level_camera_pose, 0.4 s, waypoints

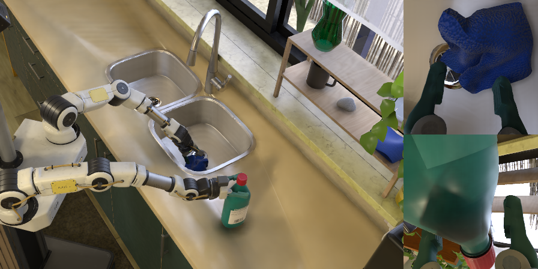R 255 1351 1028, 98 3 17, -17 0 98, 72. L 97 1677 1429, 38 91 14, -75 39 -54, 55. Camera 2468, 6 73 68, 100 -8 0
R564838507598503517483500598072 L524919607538591514425539446055

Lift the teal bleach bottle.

R564839507598504517483500598018
